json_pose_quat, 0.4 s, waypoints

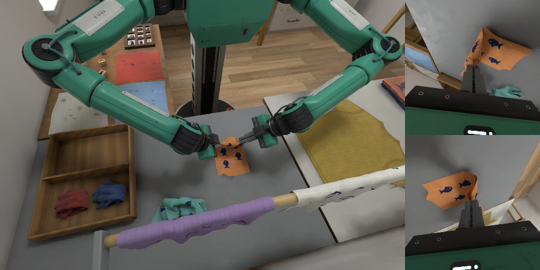R 513 -133 99, -22 57 -79, -96 0 27, 2. L 515 -29 100, -22 -58 -78, 96 0 -28, 2. Base. Camera 826 -283 719, -50 15 -85, 24 97 3
{"right": {"position": [0.513, -0.133, 0.099], "rotation": [0.119, -0.638, 0.699, 0.301], "gripper": 0.002}, "left": {"position": [0.515, -0.029, 0.100], "rotation": [0.119, 0.635, 0.699, -0.307], "gripper": 0.002}, "base": [0.000, 0.000, 0.000]}

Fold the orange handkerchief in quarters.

{"right": {"position": [0.547, -0.133, 0.074], "rotation": [0.081, -0.621, 0.704, 0.334], "gripper": 0.000}, "left": {"position": [0.548, -0.027, 0.074], "rotation": [0.080, 0.617, 0.704, -0.343], "gripper": 0.000}}
